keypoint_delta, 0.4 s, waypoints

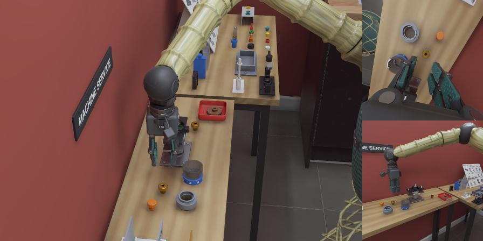R -54 888 1143, 0 100 2, -100 0 3, 38. Camera 1002, 0 56 83, 100 1 0

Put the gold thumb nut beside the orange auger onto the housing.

R496552480498500513500499486
